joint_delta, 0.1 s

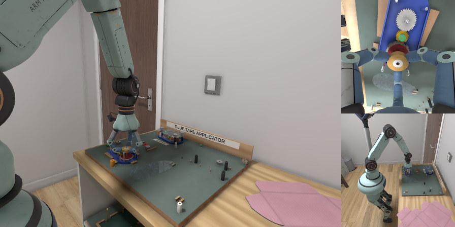R joints -19 28 121 -4 25 41, 379 140 52, -1 0 -100, 95 -31 -1, 34, tips 0 -26 132, 21 12 132, -21 12 132. Torso joints 303. Base. Camera 15 -418 357, 72 66 -23, 68 -73 4

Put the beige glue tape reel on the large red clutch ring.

R500505500499495501485t500504498i494497497m507496497 B500500500
